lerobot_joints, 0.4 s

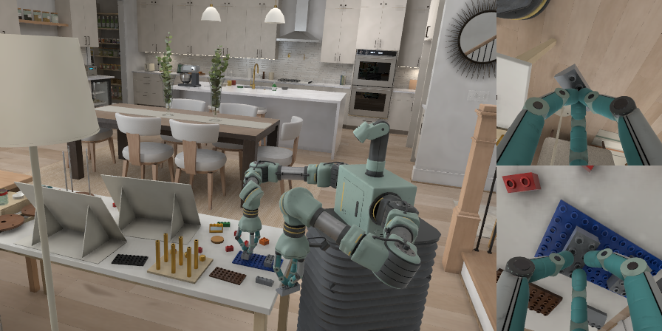R joints 85 32 -89 108 -130 109 70, 464 -123 53, 0 0 -100, -87 49 0, 15, tips 0 -16 145, 13 7 145, -13 7 145. L joints 97 59 -76 105 -134 139 103, 455 340 210, 0 0 -100, -32 95 0, 0, tips 0 7 147, 6 -5 147, -6 -5 147. Torso joints 207. Base. Camera 799 1227 833, -22 -93 -29, -98 21 5
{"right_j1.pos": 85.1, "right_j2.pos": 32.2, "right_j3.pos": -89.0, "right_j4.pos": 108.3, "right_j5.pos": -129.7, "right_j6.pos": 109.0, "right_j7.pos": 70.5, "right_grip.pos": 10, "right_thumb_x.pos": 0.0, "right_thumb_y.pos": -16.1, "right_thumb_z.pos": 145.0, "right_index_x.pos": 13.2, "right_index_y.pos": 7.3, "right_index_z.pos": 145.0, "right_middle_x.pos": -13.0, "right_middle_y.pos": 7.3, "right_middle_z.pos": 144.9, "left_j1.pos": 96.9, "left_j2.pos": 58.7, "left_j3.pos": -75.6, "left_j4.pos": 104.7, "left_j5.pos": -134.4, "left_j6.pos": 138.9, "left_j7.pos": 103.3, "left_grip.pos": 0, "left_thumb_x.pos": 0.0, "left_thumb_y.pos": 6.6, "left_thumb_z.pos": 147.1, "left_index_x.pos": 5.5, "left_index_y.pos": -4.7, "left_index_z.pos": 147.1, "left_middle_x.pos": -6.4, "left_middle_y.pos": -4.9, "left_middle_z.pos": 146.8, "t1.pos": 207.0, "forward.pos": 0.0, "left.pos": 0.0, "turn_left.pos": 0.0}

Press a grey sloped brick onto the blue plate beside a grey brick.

{"right_j1.pos": 83.8, "right_j2.pos": 32.0, "right_j3.pos": -89.1, "right_j4.pos": 107.3, "right_j5.pos": -129.8, "right_j6.pos": 108.3, "right_j7.pos": 70.6, "right_grip.pos": 0, "right_thumb_x.pos": 0.0, "right_thumb_y.pos": -12.7, "right_thumb_z.pos": 143.5, "right_index_x.pos": 9.2, "right_index_y.pos": 5.2, "right_index_z.pos": 143.0, "right_middle_x.pos": -9.0, "right_middle_y.pos": 5.4, "right_middle_z.pos": 143.0, "left_j1.pos": 96.9, "left_j2.pos": 58.7, "left_j3.pos": -75.6, "left_j4.pos": 104.7, "left_j5.pos": -134.4, "left_j6.pos": 138.9, "left_j7.pos": 103.3, "left_grip.pos": 0, "left_thumb_x.pos": 0.0, "left_thumb_y.pos": -3.2, "left_thumb_z.pos": 142.1, "left_index_x.pos": -6.2, "left_index_y.pos": 3.3, "left_index_z.pos": 139.5, "left_middle_x.pos": 4.5, "left_middle_y.pos": 2.2, "left_middle_z.pos": 140.0, "t1.pos": 207.0, "forward.pos": 0.0, "left.pos": 0.0, "turn_left.pos": 0.0}
